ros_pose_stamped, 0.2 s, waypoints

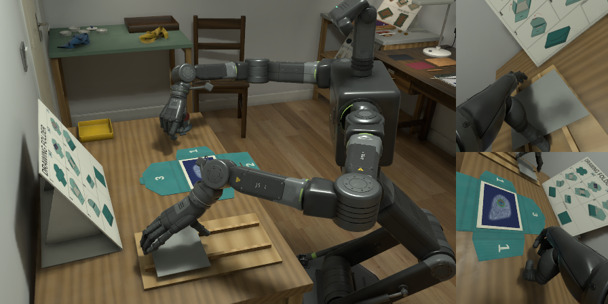R 610 -33 48, 0 0 -100, 19 98 0, 17, tips 17 24 106, 17 69 108, 6 44 74, -10 40 66, -22 39 60. L 502 491 38, 3 -2 -100, -91 -42 -2, 96, tips 15 32 111, 21 -125 112, 4 -125 113, -13 -126 109, -29 -119 91. Base. Camera 294 1321 783, 9 -86 -50, -99 -11 2
right_pose: {position: {x: 0.6099, y: -0.0332, z: 0.0479}, orientation: {x: -0.097, y: -0.995, z: -0.001, w: 0.001}}
right_gripper: {position: 0.0172}
right_thumb: {thumb_x: 0.0174, thumb_y: 0.0244, thumb_z: 0.1062}
right_index: {index_x: 0.0170, index_y: 0.0692, index_z: 0.1075}
right_middle: {middle_x: 0.0062, middle_y: 0.0440, middle_z: 0.0740}
right_ring: {ring_x: -0.0100, ring_y: 0.0400, ring_z: 0.0663}
right_little: {little_x: -0.0215, little_y: 0.0389, little_z: 0.0599}
left_pose: {position: {x: 0.5016, y: 0.4906, z: 0.0376}, orientation: {x: 0.843, y: -0.537, z: 0.017, w: 0.001}}
left_gripper: {position: 0.0960}
left_thumb: {thumb_x: 0.0152, thumb_y: 0.0315, thumb_z: 0.1114}
left_index: {index_x: 0.0212, index_y: -0.1250, index_z: 0.1118}
left_middle: {middle_x: 0.0041, middle_y: -0.1255, middle_z: 0.1127}
left_ring: {ring_x: -0.0128, ring_y: -0.1257, ring_z: 0.1091}
left_little: {little_x: -0.0287, little_y: -0.1186, little_z: 0.0907}
base: {forward: 0.0000, left: 0.0000, turn_left: 0.000}

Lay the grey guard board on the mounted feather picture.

right_pose: {position: {x: 0.6101, y: -0.0333, z: 0.0478}, orientation: {x: -0.096, y: -0.995, z: -0.001, w: 0.001}}
right_gripper: {position: 0.0176}
right_thumb: {thumb_x: 0.0174, thumb_y: 0.0242, thumb_z: 0.1063}
right_index: {index_x: 0.0168, index_y: 0.0692, index_z: 0.1074}
right_middle: {middle_x: 0.0062, middle_y: 0.0440, middle_z: 0.0742}
right_ring: {ring_x: -0.0102, ring_y: 0.0400, ring_z: 0.0666}
right_little: {little_x: -0.0212, little_y: 0.0387, little_z: 0.0602}
left_pose: {position: {x: 0.5017, y: 0.4906, z: 0.0188}, orientation: {x: 0.843, y: -0.537, z: 0.017, w: 0.001}}
left_thumb: {thumb_x: 0.0148, thumb_y: 0.0314, thumb_z: 0.1117}
left_middle: {middle_x: 0.0042, middle_y: -0.1250, middle_z: 0.1130}
left_ring: {ring_x: -0.0127, ring_y: -0.1257, ring_z: 0.1090}
left_little: {little_x: -0.0294, little_y: -0.1208, little_z: 0.0876}
base: {forward: -0.0001, left: 0.0001, turn_left: 0.000}
